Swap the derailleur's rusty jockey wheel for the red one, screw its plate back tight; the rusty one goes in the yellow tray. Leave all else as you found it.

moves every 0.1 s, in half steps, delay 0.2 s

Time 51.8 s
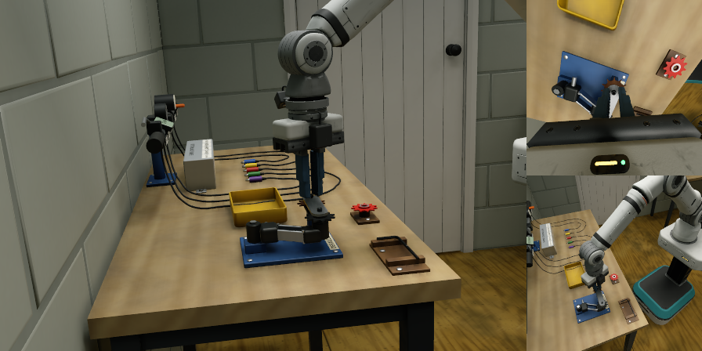C514 R516566481500600500592500540014e592462509

R500500500500610500500
R500500500498612500500
R500498500498612500500
R502498500500612500500
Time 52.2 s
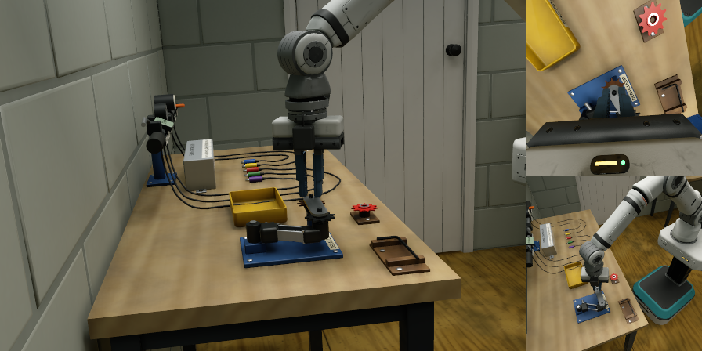C514 R516566481500600501592500461014e592462509

R502500500500612500500
R500500500500612500500
R500500500498610500500
R500500500498610500500
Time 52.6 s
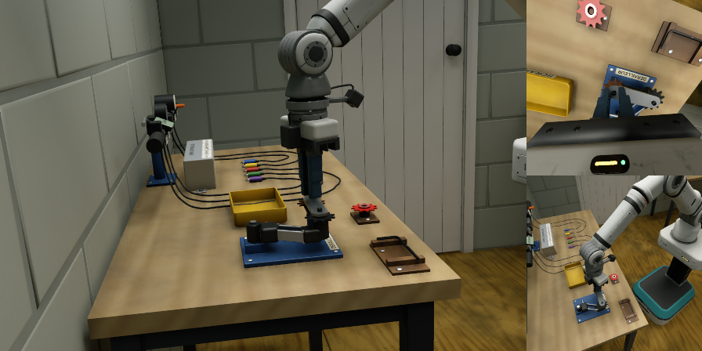C514 R516566481500600501535500406014e592462509

R500498500500612500500
R500498500500612500500
R500500500498612500500
R502500500498612500500
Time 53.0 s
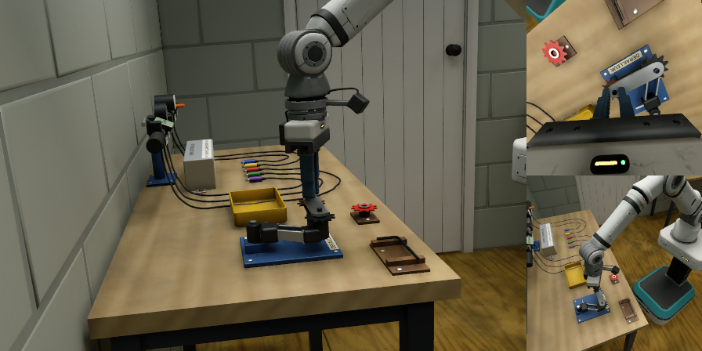C514 R516566481500600501456501410014e592462509

R500500500500612500500
R500500500500610500500
R500500500500610500500
R500498500498612500500
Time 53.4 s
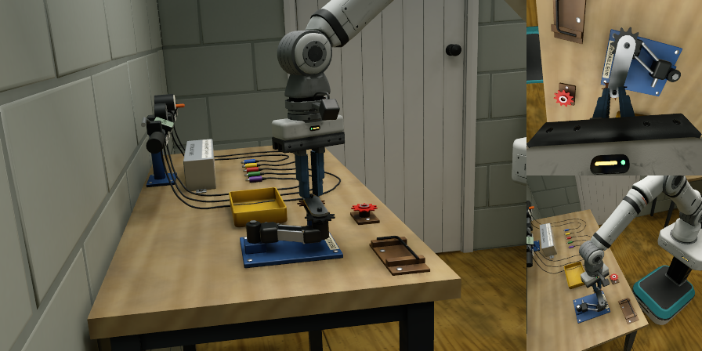C514 R516566481500600500404500471014e592462509

R500498500498612500500
R500500500500612500500
R502500500500604500500
R502500500500566500500
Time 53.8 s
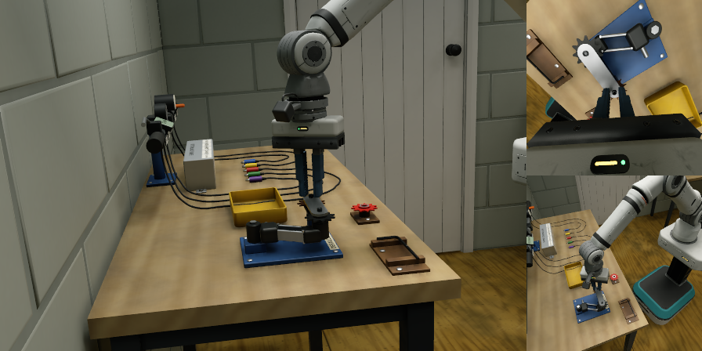C514 R516566481500600499413501549014e592462509

R500498500500526500500
hold
R500500500
hold
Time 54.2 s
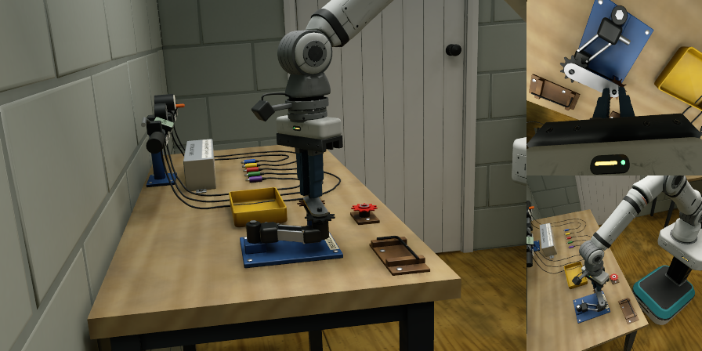C514 R516566481500600500439500579014e592462509

hold
R500502500500500500486
hold
hold
hold
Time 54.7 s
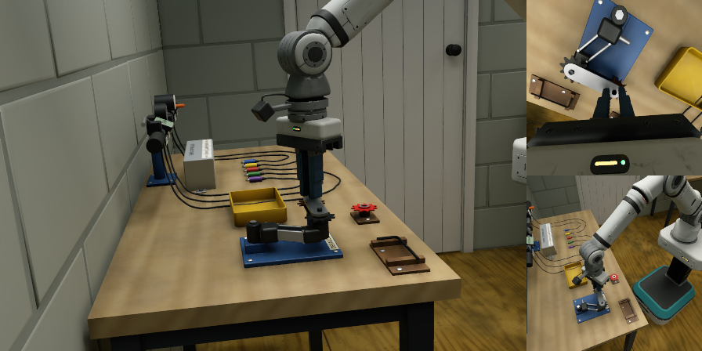C514 R516566481500600500439500579012e592462509

R500500500500492500500
R500500500500454500500
R500500500500414500500
R500500500500392502500
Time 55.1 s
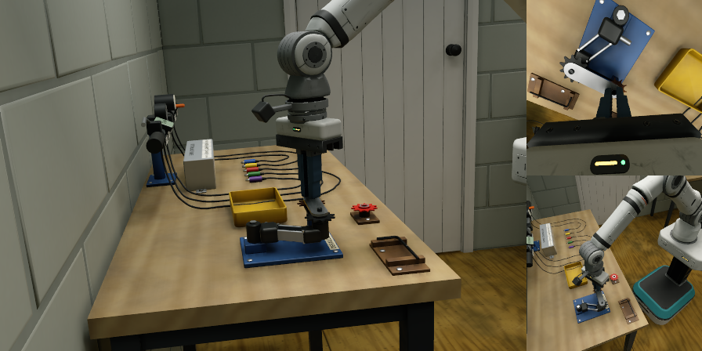C514 R516566481500600500435500576007e591462509

R502500500500388502500
R502498500500388500500
R502498500500390500500
R502498500502390500500
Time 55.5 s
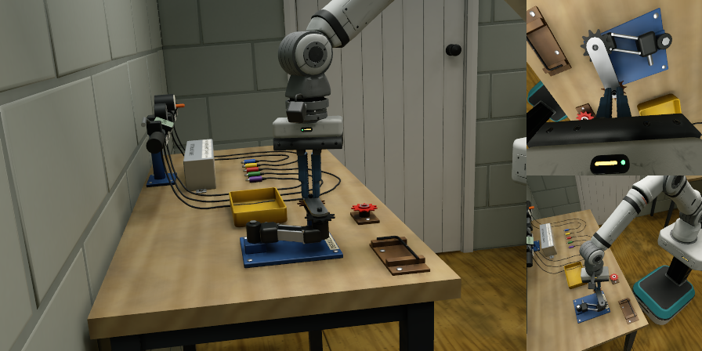C514 R515566481500600499400500509007e592462509

R502498500502388500500
R502498500502388500500
R502498500500388500500
R502498500500388500500
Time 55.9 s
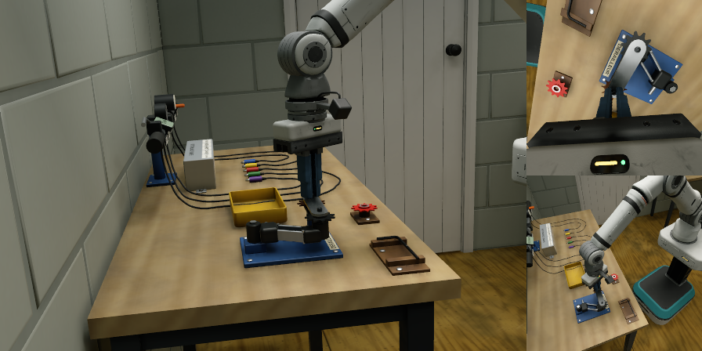C514 R515566481500600500425500434007e592462509

R502498500500388498500
R502498500502388500500
R502498500502388500500
R502498500502388500500
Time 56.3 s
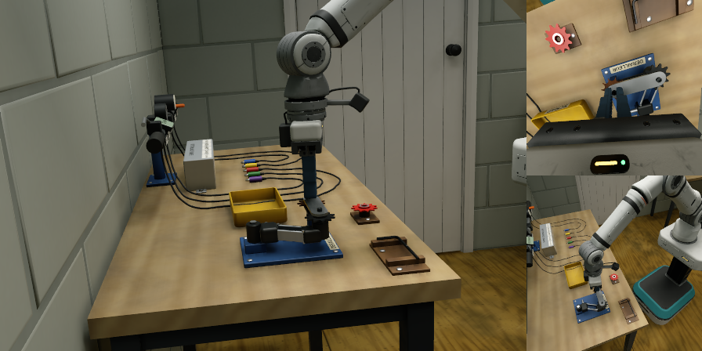C514 R515566481501600499497499400007e591462509

R502498500500388500500
R502498500500390500500
R502498500502390500500
R502498500502388500500
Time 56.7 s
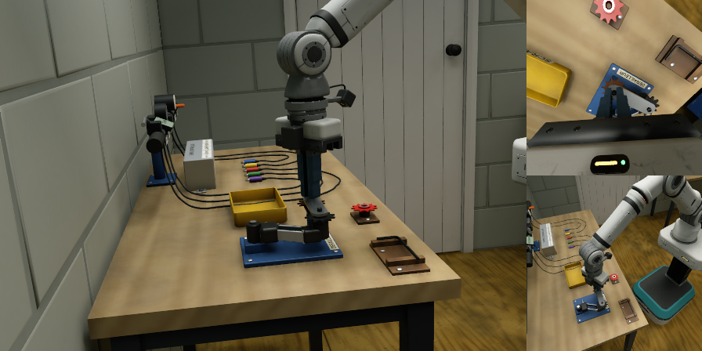C514 R515566481500600500571500429007e591462509

R502498500500388500500
R502498500500388500500
R502498502500388500500
R502498502500388500500
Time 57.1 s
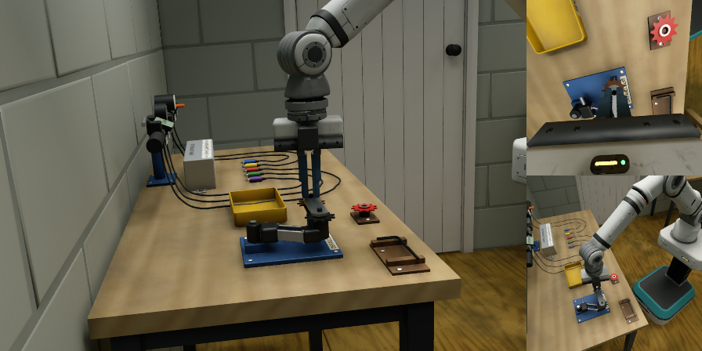C514 R515566481500600500600500503007e592462509

R502498500500388500500
R502498500502388500500
R502498500502390502500
R500498500500390500500
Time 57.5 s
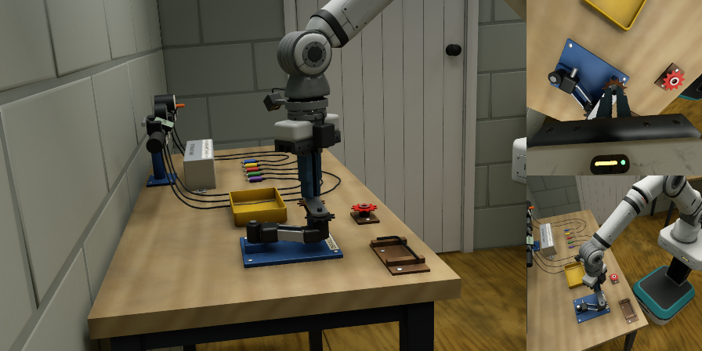C514 R516566481500600500566500575007e592462509

R500498500500396500510
R500498500500432500507
hold
hold
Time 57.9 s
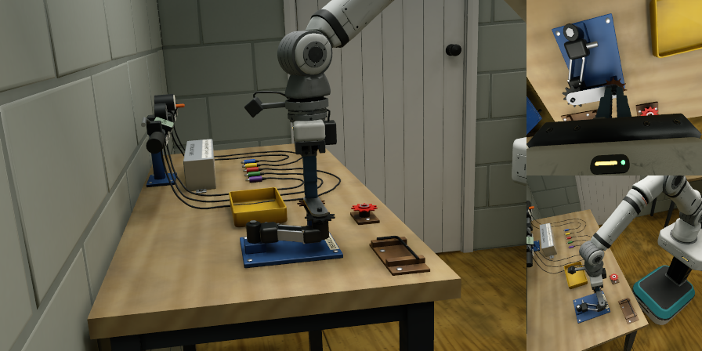C514 R516566481500600500497500600007e592462509

hold
hold
R502500500500544500500
R502500500500590500500
R500500500498610500500
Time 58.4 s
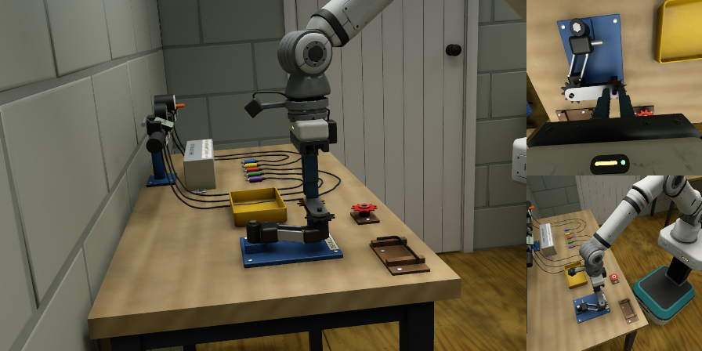C514 R516566481500600500493500600014e592462509

R500498500498612500500
R500498502500612500500
R500500500500612500500
R500500500500612500500
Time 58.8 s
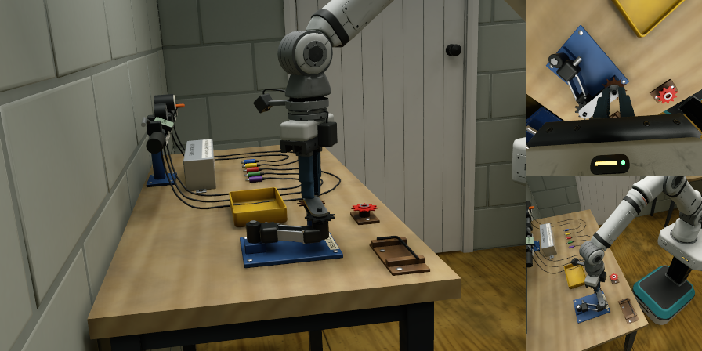C514 R516566481500600500560500580014e592462509

R500500500500612500500
R500500500500612500500
R502500500500612500500
R502500500498612500500
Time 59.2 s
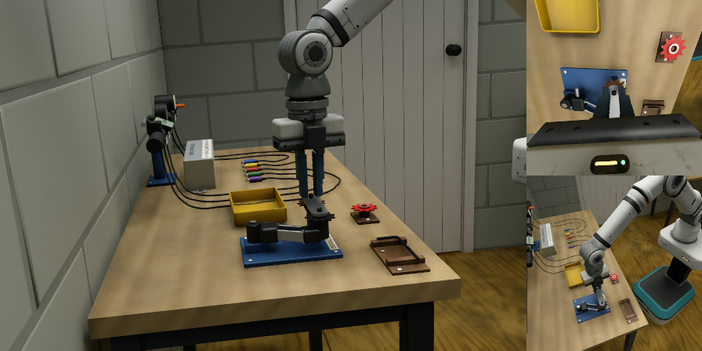C514 R516566481500600500599500511014e592462509

R500498500498610500500
R500498502500610500500
R500500500500612500500
R500500500498612500500
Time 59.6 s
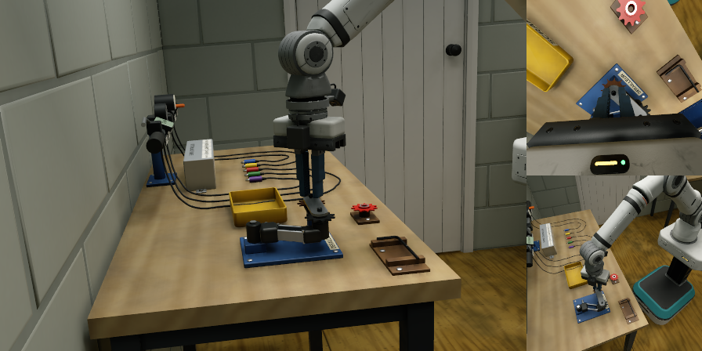C514 R516566481500600500576500435014e592462509

R500500500498612500500
R500500500500612500500
R502500500500612500500
R502498500498612500500
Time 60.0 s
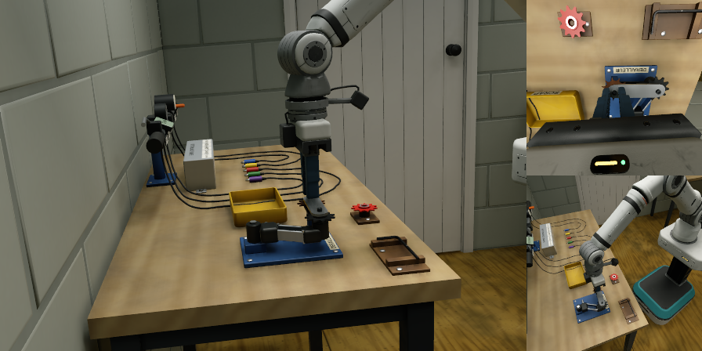C514 R516566481500600500505500400014e592462509

R500498500498612500500
R500500500498612500500
R500500500500610500500
R500498500500610500500
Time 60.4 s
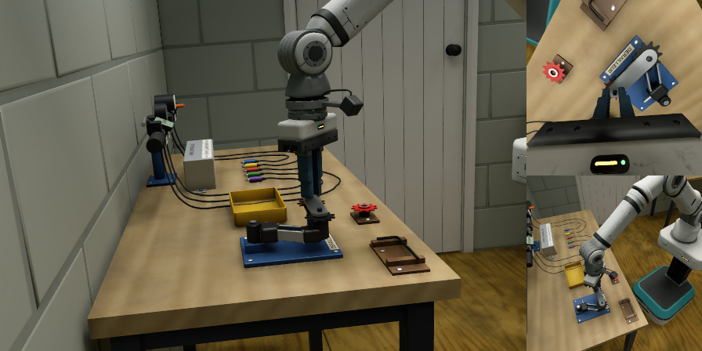C514 R516566481500600500431500428014e592462509

R500498500498612500500
R500500500498612500500
R500500500500612500500
R500500500500612500500
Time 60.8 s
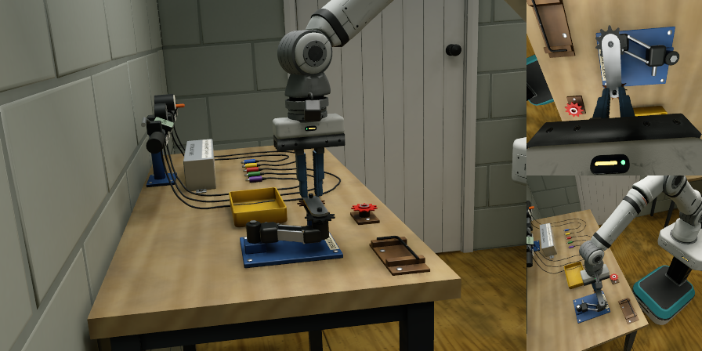C514 R516566481500600500400500501014e592462509

R500500500500604500500
R500500500500566500500
R500500500500526500500
hold
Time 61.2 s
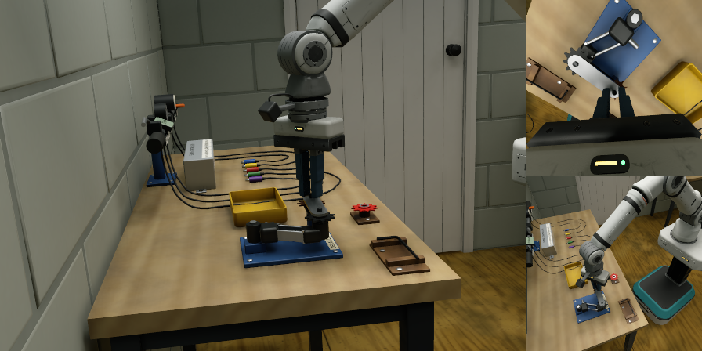C514 R516566481500600500431500572014e592462509

hold
R502498500500498500486
hold
hold
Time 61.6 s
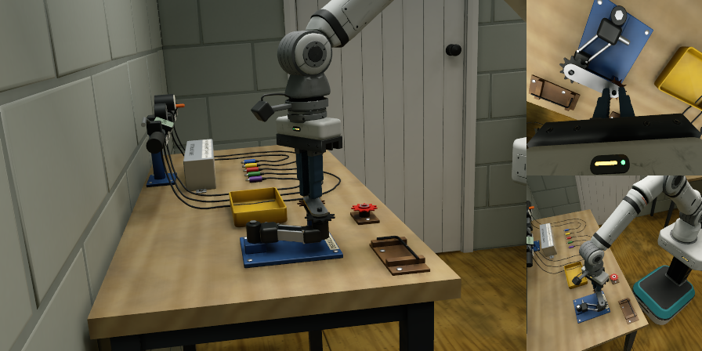C514 R515566481500600500439500580014e592462509

hold
R500500500500494500500
R500500500500456500500
R500500500500414500500
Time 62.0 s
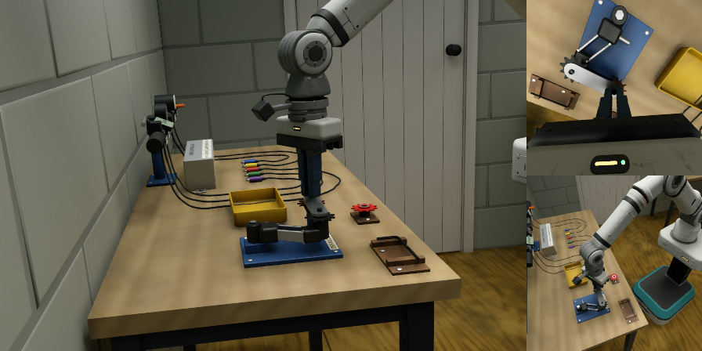C514 R516566481500600500439500579007e592462509

R500500500500392500500
R500500500500388500500
R502500500500388500500
R502500498500388500500
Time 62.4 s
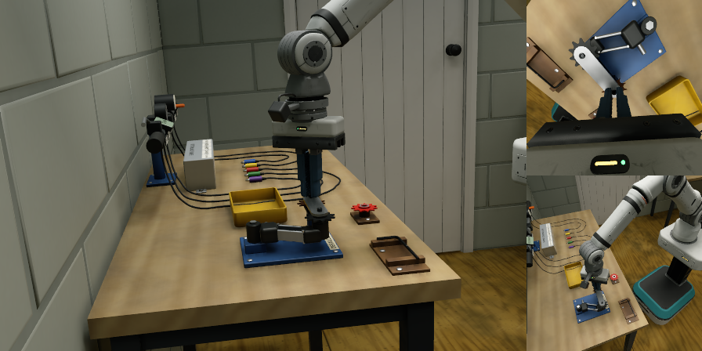C514 R516566481500600500408500539007e592462509

R502500500502390500500
R502500500502390500500
R502500500500388498500
R502500500500388498500
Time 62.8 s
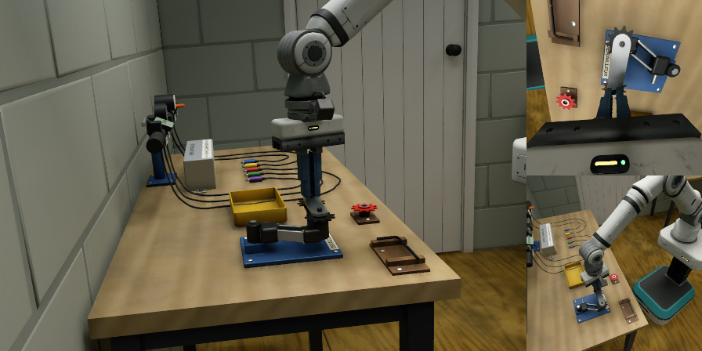C514 R515566481500600500409500460006e592462509

R502500500502388500500
R502500500502388500500
R502500500502388500500
R502500500500388498500
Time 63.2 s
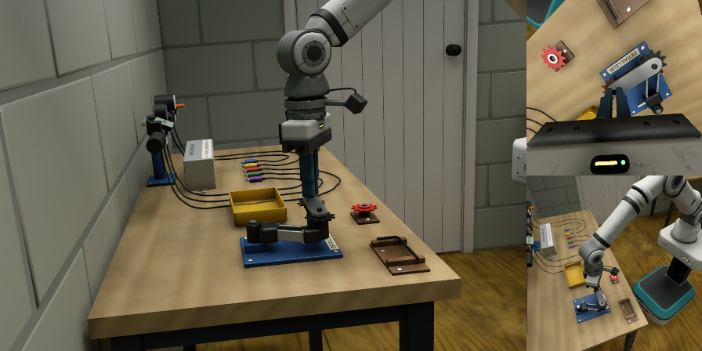C514 R515566481500600500467500406006e592462509

R502500500500388498500
R502500500502388500500
R502500500502388500500
R502500502502388500500
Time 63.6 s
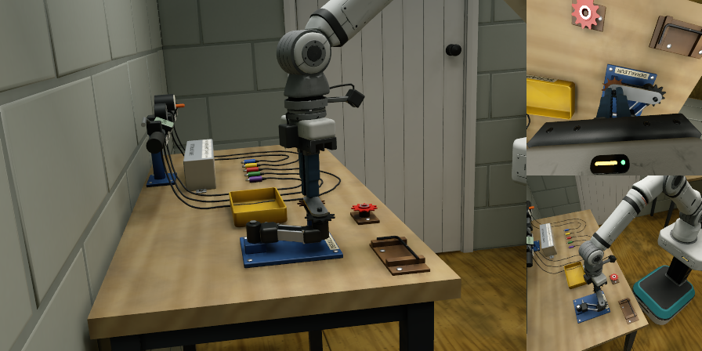C514 R515566481501600500546500411006e592462509

R502500502500390500500
R502500502500390500500
R502500502502388500500
R502500502502388500500
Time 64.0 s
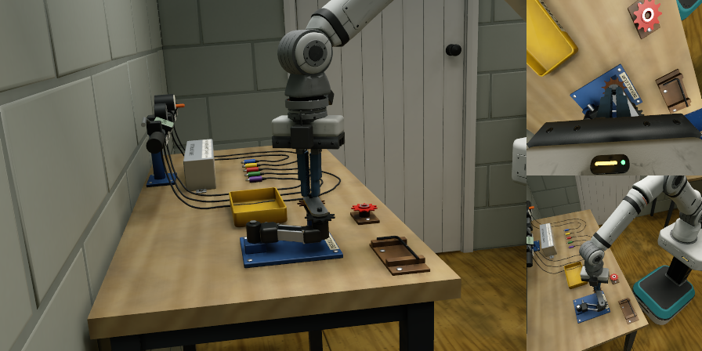C514 R515566481500600500596500472006e592462509

R502500502502388500500
R502500502502388500500
R500498502502388500500
R500498502500388500500
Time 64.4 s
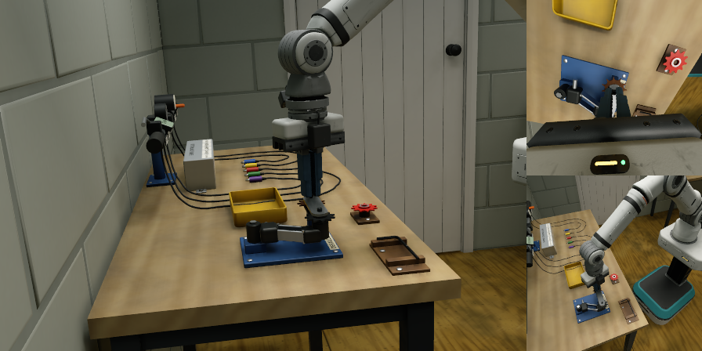C514 R516566481500600500586500551006e592462509

R500498500500390500500
R500498500500396500510
R500498500500434500508
R500498500500474502500
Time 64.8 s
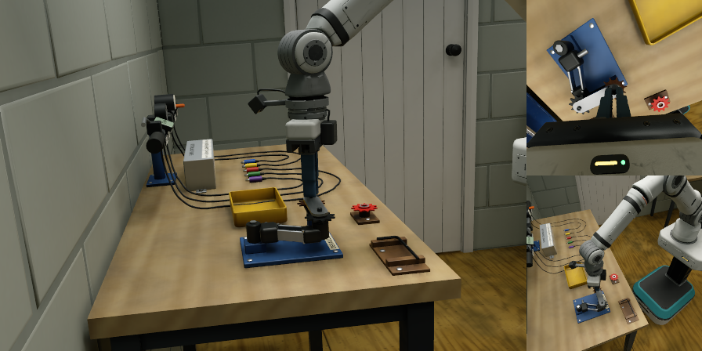C514 R516566481500600500522500597006e592462509

hold
R500500500500500500500
hold
hold
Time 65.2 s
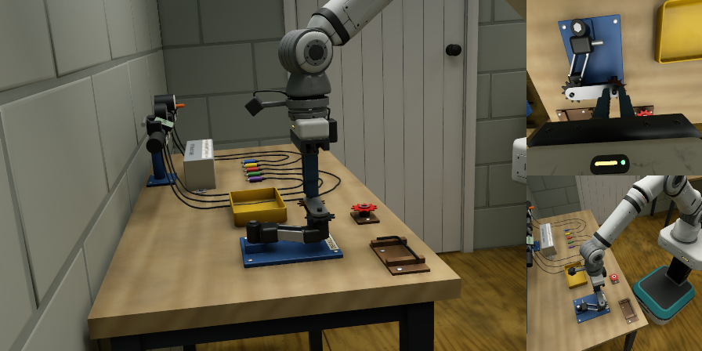C514 R516566481499600500492500600014e592461510

hold
R502500500500546500500
R502500500500590500500
R500500500500610500500
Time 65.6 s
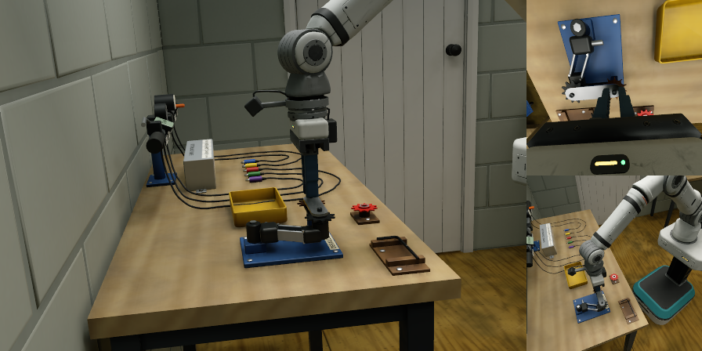C514 R516566481500600500493500600014e592462509

R500500500500612500500
R500500500498612498500
R500500500498612500500
R500500502500612500500
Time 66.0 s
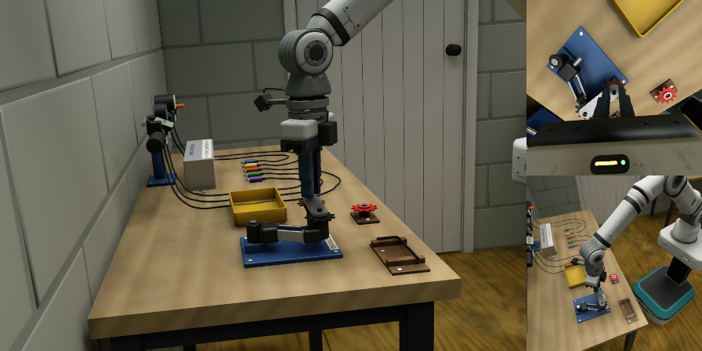C514 R516566481500600500560500580014e592462509

R502498500500612500500
R500498500498612498500
R500500500498610500500
R500500500500610500500
